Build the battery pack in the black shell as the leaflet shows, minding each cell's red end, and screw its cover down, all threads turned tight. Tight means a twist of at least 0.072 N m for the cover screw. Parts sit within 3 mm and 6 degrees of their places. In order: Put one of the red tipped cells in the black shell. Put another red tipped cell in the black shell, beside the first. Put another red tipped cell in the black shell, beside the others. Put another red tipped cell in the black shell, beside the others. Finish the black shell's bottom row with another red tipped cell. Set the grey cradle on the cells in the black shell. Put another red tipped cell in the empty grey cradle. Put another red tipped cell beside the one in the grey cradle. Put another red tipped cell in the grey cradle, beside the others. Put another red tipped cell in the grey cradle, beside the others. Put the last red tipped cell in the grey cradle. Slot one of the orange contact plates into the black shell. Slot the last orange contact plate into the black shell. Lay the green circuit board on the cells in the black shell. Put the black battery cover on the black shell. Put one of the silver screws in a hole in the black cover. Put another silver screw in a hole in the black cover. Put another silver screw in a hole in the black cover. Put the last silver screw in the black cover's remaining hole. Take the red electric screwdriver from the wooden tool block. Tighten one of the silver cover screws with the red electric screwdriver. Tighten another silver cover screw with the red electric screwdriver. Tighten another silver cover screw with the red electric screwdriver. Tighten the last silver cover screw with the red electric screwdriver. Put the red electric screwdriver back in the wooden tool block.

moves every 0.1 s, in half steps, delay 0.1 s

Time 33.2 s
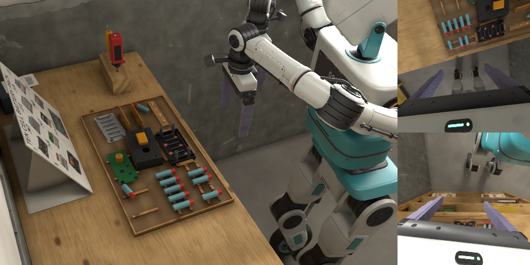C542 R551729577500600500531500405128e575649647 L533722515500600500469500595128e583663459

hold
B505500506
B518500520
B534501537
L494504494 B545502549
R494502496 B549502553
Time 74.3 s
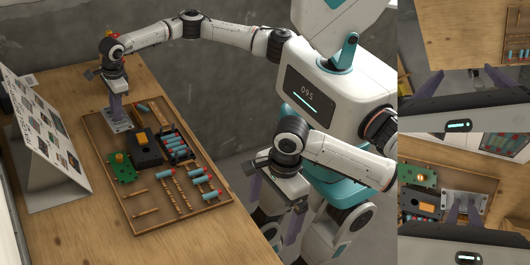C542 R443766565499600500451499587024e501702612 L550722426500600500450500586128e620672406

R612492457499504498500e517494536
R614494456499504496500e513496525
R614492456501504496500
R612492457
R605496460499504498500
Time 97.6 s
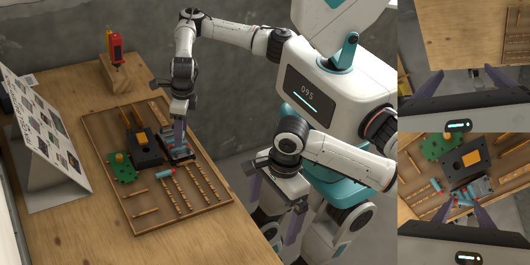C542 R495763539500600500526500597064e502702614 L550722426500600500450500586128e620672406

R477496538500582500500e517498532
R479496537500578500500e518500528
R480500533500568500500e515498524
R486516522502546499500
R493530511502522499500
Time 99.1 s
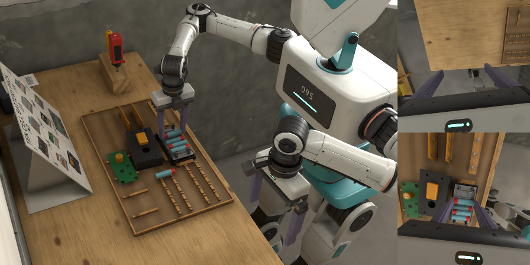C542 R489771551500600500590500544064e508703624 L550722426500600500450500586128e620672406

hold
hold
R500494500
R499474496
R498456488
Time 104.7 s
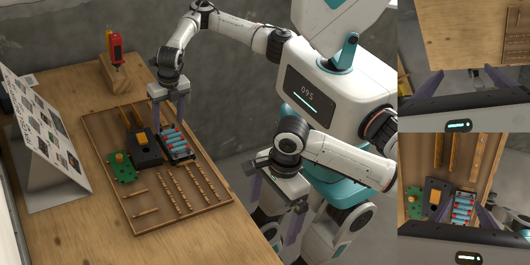C542 R484766557500600500586500551072e510702628 L550722426500600500450500586128e620672406

R430506531500424500531
R424508533501420502500
R423508535501418502500
R425510534501416502500e490494489
R425510534501418502500
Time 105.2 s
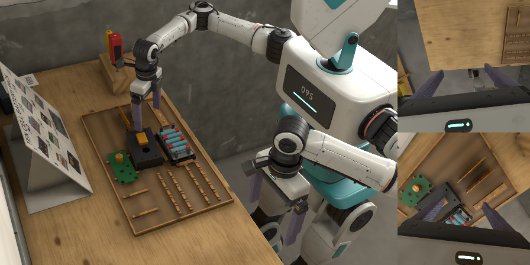C542 R465766566501600500533500594118e510702626 L550722426500600500450500586128e620672406

R426508532499422503500
R432508530499426503500
R449506524501442502500
R467504516501462504500
R483502506501482504500
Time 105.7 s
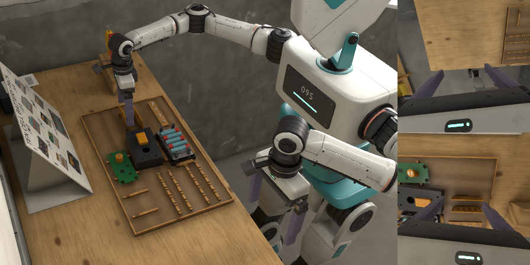C542 R447769574501600499464501593118e506702621 L550722426500600500450500586128e620672406

R492500503
R498500501
R500500500500500500500
hold
hold
R500520500
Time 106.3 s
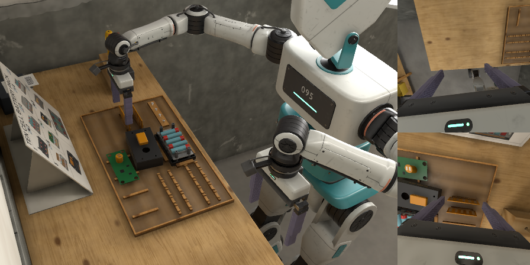C542 R445769575500600500457500590118e506702620 L550722426500600500450500586128e620672406

R501538502
R501530502
R500510500500500500486
R500502500
hold
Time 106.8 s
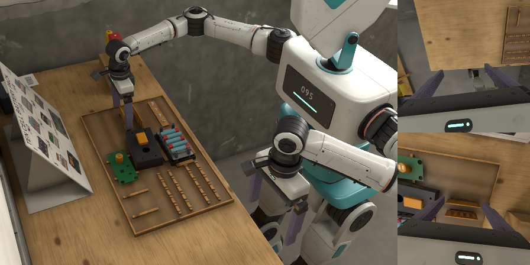C542 R445774576500600500457500590118e506704620 L550722426500600500450500586128e620672406

R500500500
hold
hold
R500494500
R501468497
R508440493
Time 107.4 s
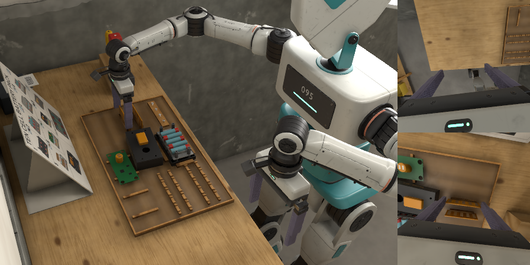C542 R445774576500600500457500590109e506704620 L550722426500600500450500586128e620672406

R531434472
R556446449
R577464429
R590480418
R594488412e492490484
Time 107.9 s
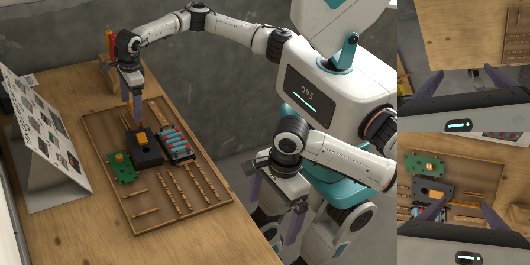C542 R456760565499600500457499590109e506700621 L550722426500600500450500586128e620672406

R595492414
R584498424
R568510438
R540532463
R516546484
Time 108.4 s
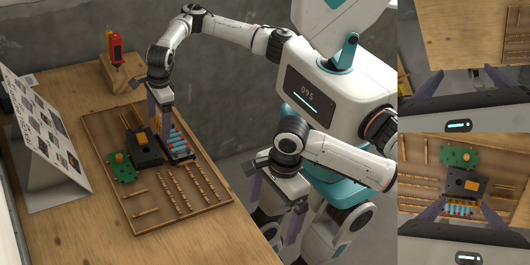C542 R478758545499600500457499590109e503699615 L550722426500600500450500586128e620672406

R503532497
hold
hold
hold
hold
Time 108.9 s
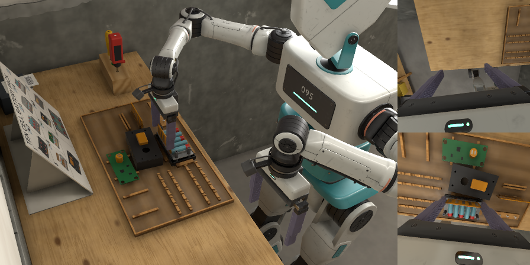C542 R481765542500600500457500590109e502702614 L550722426500600500450500586128e620672406

R497502499
R497506499
R499508498
R500510500499500503500
R500512500
R501512502500500500500
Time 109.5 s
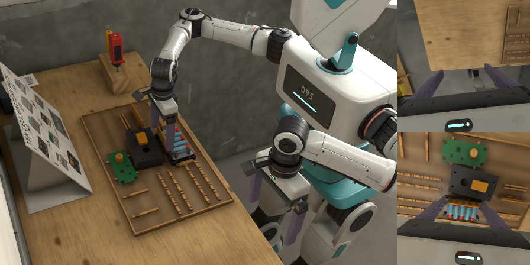C542 R481766541500600500457500590109e502702614 L550722426500600500450500586128e620672406

R501510502
R500510500
R502510499
R502510499
R500510500
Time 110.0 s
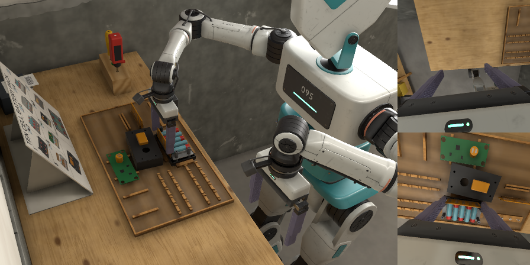C542 R481770542499600500457500590109e502703614 L550722426500600500450500586128e620672406

R500508500
R500506500
R500508500
R500510500
R500508500
